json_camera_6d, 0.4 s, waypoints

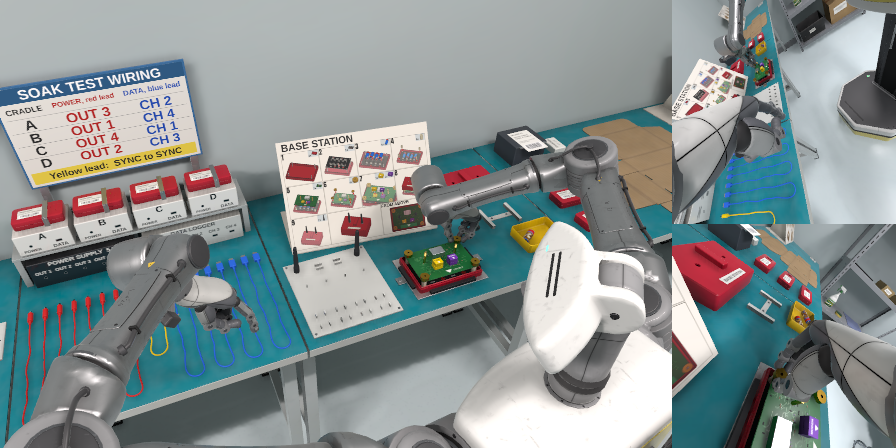R 322 34 1415, 2 76 64, 96 -20 20, 14, tips 16 34 134, 26 63 136, 7 65 135, -11 47 60. L -214 202 954, -11 81 58, -80 28 -53, 0, tips 27 -85 102, 31 -119 131, 6 -44 70, -11 -41 63. Base. Camera 998, -1 -76 -65
{"right": {"position": [0.322, 0.034, 1.415], "rotation": [-0.281, -0.615, 0.737, 0.959, -0.197, 0.202], "gripper": 0.014, "thumb": [0.016, 0.034, 0.134], "index": [0.026, 0.063, 0.136], "middle": [0.007, 0.065, 0.135], "ring": [-0.011, 0.047, 0.060]}, "left": {"position": [-0.214, 0.202, 0.954], "rotation": [0.592, 0.522, -0.614, -0.799, 0.277, -0.534], "gripper": 0.000, "thumb": [0.027, -0.085, 0.102], "index": [0.031, -0.119, 0.131], "middle": [0.006, -0.044, 0.070], "ring": [-0.011, -0.041, 0.063]}, "base": [0.000, 0.000, 0.000]}

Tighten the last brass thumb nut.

{"right": {"position": [0.322, 0.034, 1.414], "rotation": [-0.311, -0.613, 0.727, 0.950, -0.213, 0.227], "gripper": 0.013, "thumb": [0.016, 0.033, 0.134], "index": [0.026, 0.064, 0.136], "middle": [0.008, 0.065, 0.135], "ring": [-0.011, 0.047, 0.060]}, "left": {"position": [-0.214, 0.202, 0.954], "rotation": [0.592, 0.520, -0.616, -0.799, 0.283, -0.530], "gripper": 0.000, "thumb": [0.027, -0.085, 0.103], "index": [0.031, -0.119, 0.131], "middle": [0.006, -0.043, 0.070], "ring": [-0.010, -0.040, 0.064]}, "base": [0.000, 0.000, 0.000]}
